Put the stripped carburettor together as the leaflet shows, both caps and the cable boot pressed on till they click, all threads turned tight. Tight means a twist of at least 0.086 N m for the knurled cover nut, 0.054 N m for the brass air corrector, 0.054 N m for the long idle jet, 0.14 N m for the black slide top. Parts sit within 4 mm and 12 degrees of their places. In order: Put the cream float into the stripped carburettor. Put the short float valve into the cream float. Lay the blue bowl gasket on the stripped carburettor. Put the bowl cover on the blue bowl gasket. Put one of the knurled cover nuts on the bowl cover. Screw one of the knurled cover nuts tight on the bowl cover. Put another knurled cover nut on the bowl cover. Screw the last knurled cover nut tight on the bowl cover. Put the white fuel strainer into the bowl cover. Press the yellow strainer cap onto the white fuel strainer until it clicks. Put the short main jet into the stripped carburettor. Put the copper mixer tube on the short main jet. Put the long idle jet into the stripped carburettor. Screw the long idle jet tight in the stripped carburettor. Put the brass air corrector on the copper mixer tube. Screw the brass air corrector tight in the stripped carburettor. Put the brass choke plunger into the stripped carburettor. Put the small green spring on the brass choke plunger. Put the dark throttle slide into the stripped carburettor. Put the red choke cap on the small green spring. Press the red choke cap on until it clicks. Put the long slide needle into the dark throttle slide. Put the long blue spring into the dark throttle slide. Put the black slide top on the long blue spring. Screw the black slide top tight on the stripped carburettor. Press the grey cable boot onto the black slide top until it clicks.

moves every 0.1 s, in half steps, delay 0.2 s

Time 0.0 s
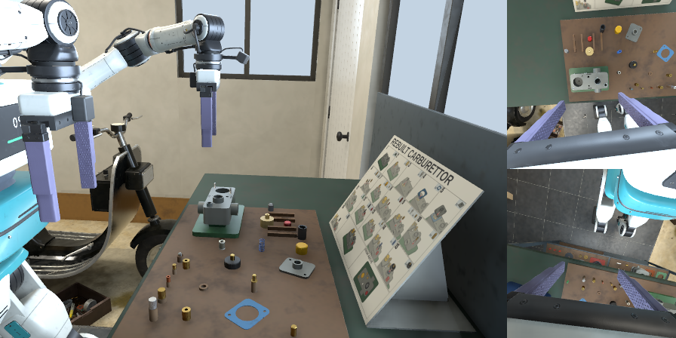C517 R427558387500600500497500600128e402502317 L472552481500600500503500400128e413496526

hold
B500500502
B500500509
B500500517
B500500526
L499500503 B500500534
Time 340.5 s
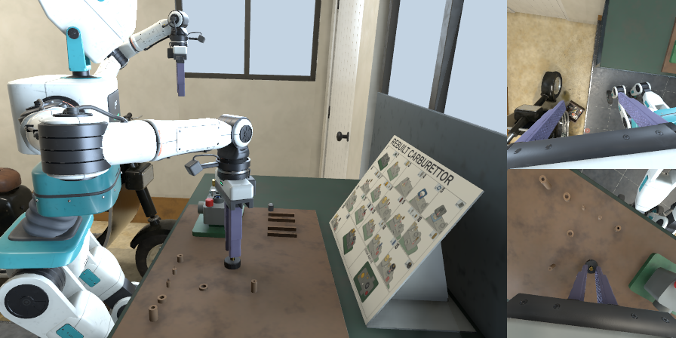C517 R490604428500600500467500595019e439531373 L429537612500600500522500402128e363504624

hold
hold
R500500500500500500495
hold
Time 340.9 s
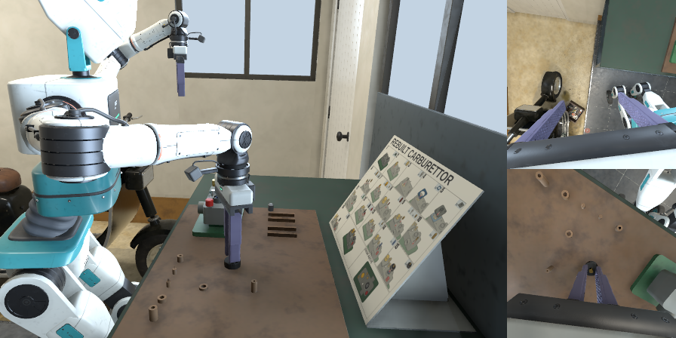C517 R490606428500600500467500595019e438531373 L429537612500600500522500402128e363504624

hold
hold
R500500500500500500496
hold
R500500500500500500497
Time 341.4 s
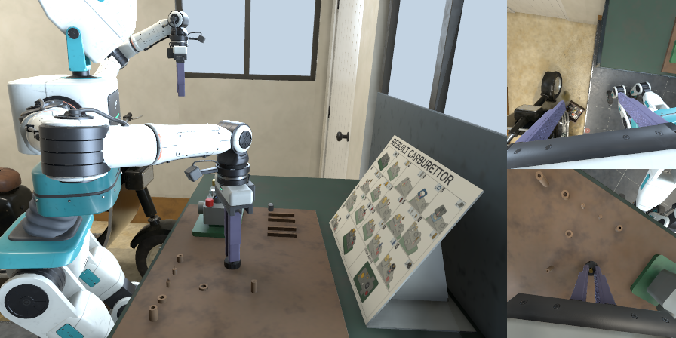C517 R490606428500600500467500595010e438531373 L429537612500600500522500402128e363504624

hold
hold
hold
R500478504500496500497
R498454511500490500500
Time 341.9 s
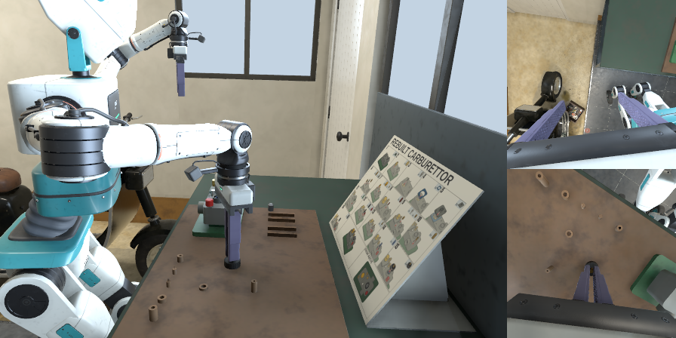C517 R490605428500600500467500595009e439531373 L429537612500600500522500402128e363504624

R492438529500484500500
R487434548498478501500e524466523
R484436564498476501500
R483442571501476502500
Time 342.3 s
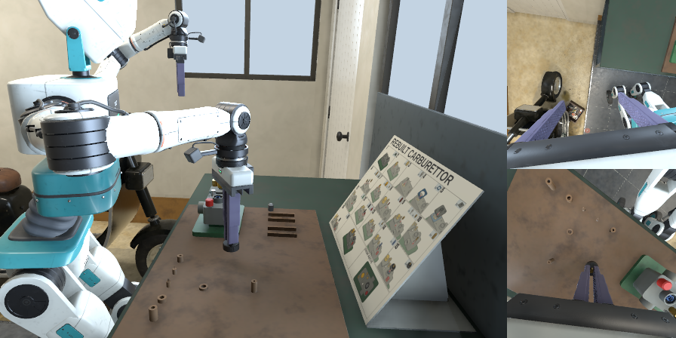C517 R488593434501600500456500590009e441527376 L429537612500600500522500402128e363504624

R480452576501478502500
R480458581500478500500
R477466584500476500500
R476474587501476502500e537468556
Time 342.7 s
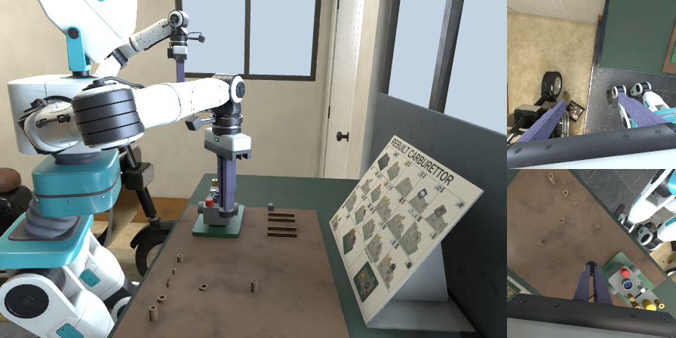C517 R484582451500600499441501581009e450520385 L429537612500600500522500402128e363504624

R478486586503478501500
R481498578502480499500
R486514553500484500500
R494524528500488500500
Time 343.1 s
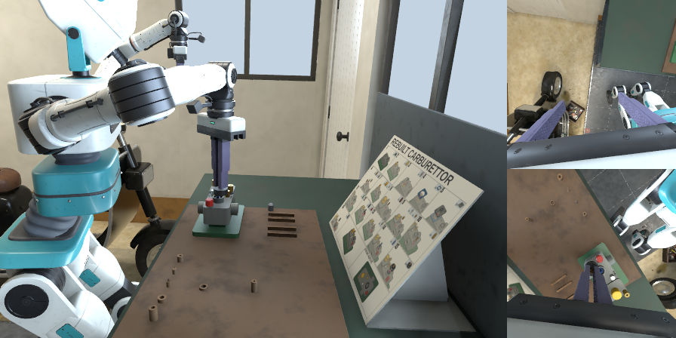C517 R479578470500600500428500569009e458515398 L429537612500600500522500402128e363504624

R497518510503494501500
R499506503
hold
hold
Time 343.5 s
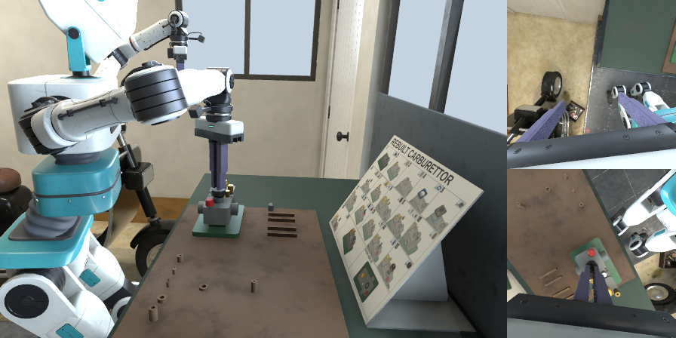C517 R478582474500600500424500565009e460516401 L429537612500600500522500402128e363504624

R500512500
R499522498
R499518498
R500506500
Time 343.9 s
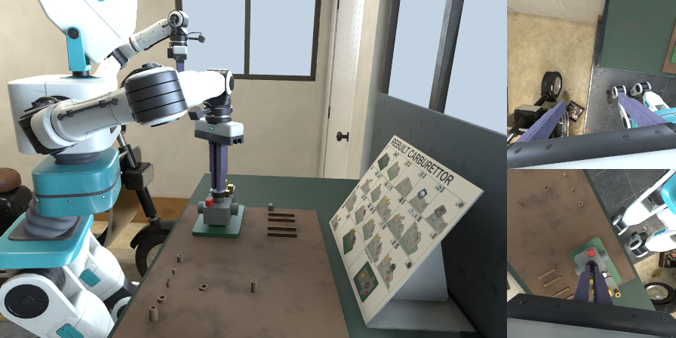C517 R478584474500600500424500565009e460517401 L429537612500600500522500402128e363504624

hold
hold
R503502501500546500500
R503502501500592500500e496484501
R503502501500608500500
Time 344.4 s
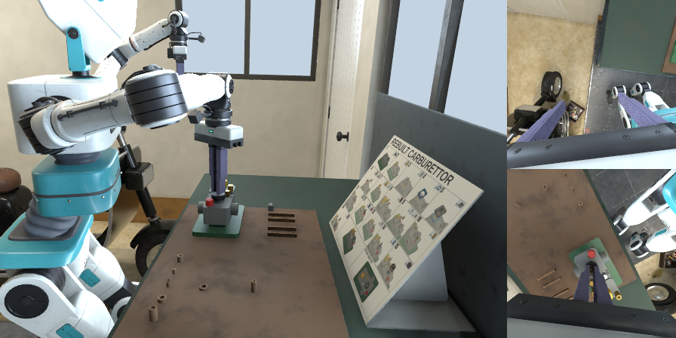C517 R478584474500600500428500569009e460517401 L429537612500600500522500402128e363504624

R501502502500610500500
R501502502500610500500e496488501
R501502502500610500500
R501502502500610500500e494482502
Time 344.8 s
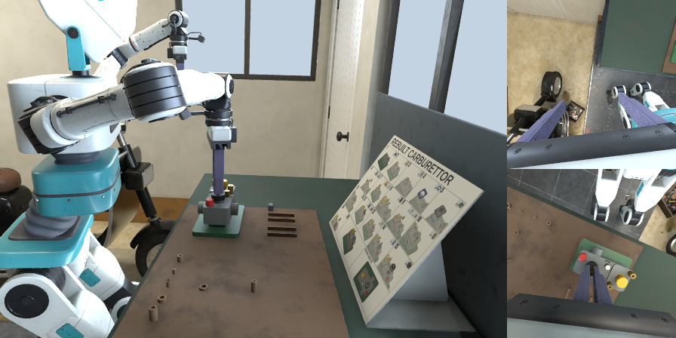C517 R478585473500600500501500600009e459513401 L429537612500600500522500402128e363504624

R501502502502610499500
R501502502502610499500
R501502502500608500500e495484504
R501502502500608500500
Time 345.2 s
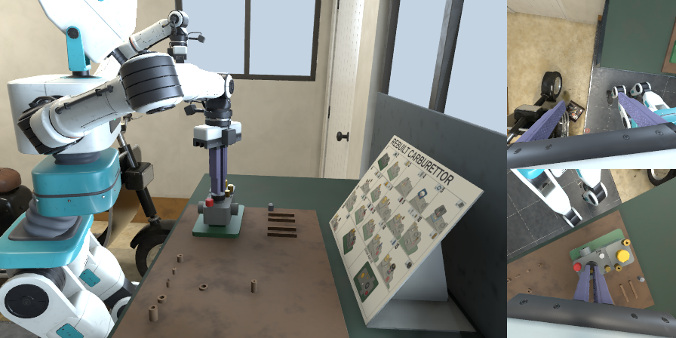C517 R478585473500600500575500566009e458510401 L429537612500600500522500402128e363504624

R501502502500610500500
R501502502500610500500e493480505
R501502502502610499500
R501500502502608499500
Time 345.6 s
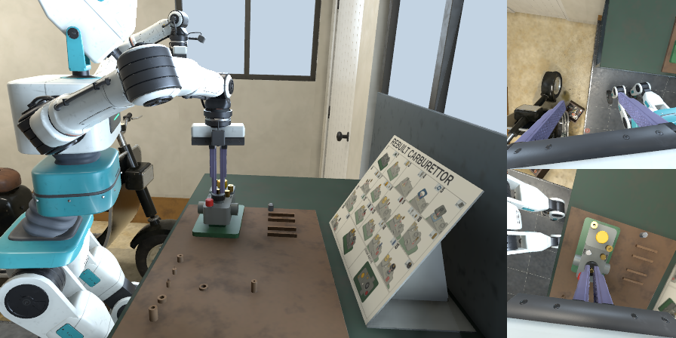C517 R478585473500600500599500489009e457506402 L429537612500600500522500402128e363504624

R503500501500608500500e492478507
R503500501500608500500
R503500501500608500500
R503500501500608500500e489474511
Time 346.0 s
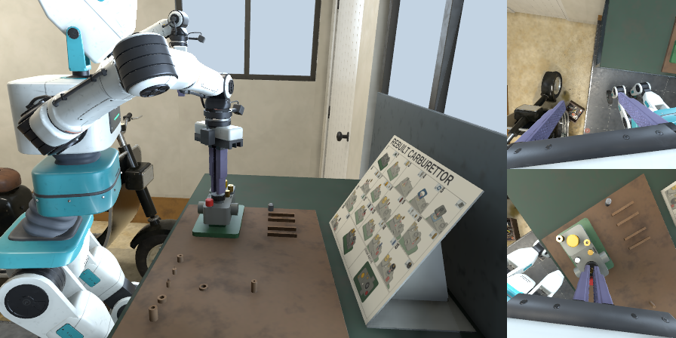C517 R478585473500600500558500419009e455502403 L429537612500600500522500402128e363504624

R503500501500610500500
R503500501499610498500
R503500501499608498500e494486507
R503500501500608500500e497494503
